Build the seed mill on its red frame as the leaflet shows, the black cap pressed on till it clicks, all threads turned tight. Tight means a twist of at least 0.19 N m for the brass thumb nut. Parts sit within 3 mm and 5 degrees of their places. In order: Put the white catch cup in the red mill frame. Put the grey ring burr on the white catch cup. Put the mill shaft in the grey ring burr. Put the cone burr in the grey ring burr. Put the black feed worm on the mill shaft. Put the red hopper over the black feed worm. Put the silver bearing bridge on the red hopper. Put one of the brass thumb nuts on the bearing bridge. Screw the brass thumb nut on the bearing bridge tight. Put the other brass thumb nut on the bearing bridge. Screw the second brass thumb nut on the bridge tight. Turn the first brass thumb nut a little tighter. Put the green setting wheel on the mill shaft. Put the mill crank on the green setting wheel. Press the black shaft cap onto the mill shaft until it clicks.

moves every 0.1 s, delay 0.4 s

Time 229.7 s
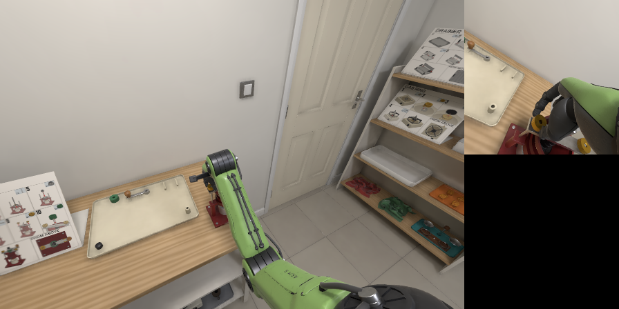C537 R482633376500600502467498594004t503534624i527560625m507545570r490542562e521627300

Ri496491497
Rt507511497
Rt503498500i499502500
Rt502496500i499505500
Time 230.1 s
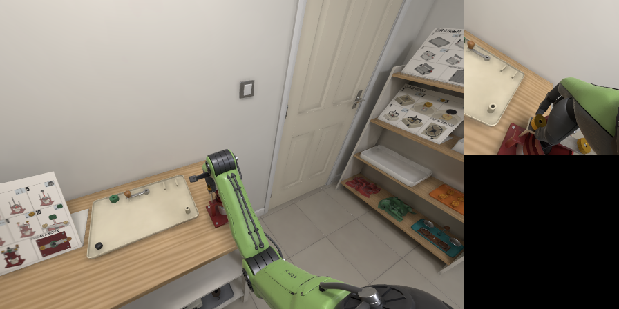C537 R482633375500600502467498594009t510530625i519563625m507545570r490542562e521627300

Rt500496500i500504500
Rt494498499i506502499
Rt487502500i512497500
Rt484506500i514494500
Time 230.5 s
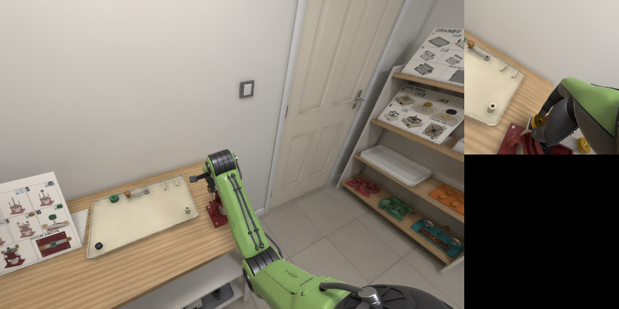C537 R482633375500600502467498594011t515529625i515565625m507545570r490542562e521627300

R500500500t489508500i510492500
Rt498509499i503492499
Rt505511499i496490498
Rt508511499i494490498
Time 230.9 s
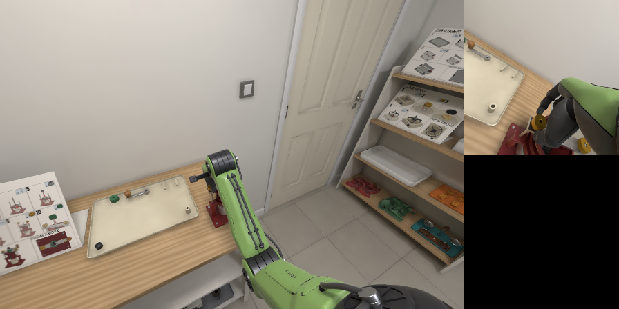C537 R482634375500600502467498594014t507527625i524566625m507545570r490542562e521627300

Rt508506500i495493498
Rt509505500i496494498
Rt509505499i495494497
Rt510505498i494494497
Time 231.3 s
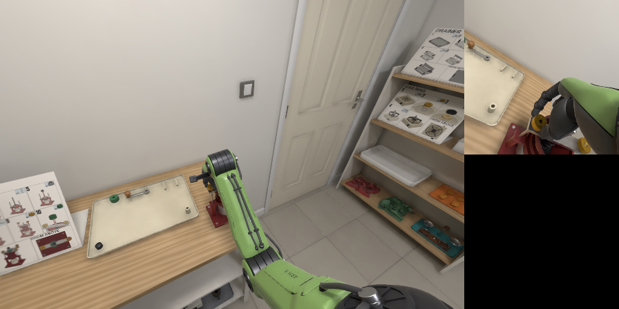C537 R482634375500600502467498594001t502536624i529558625m507545570r490542562e521627300

Rt511506498i494494497
Rt511507498i493493497
Rt511508497
Rt510509497i495492497
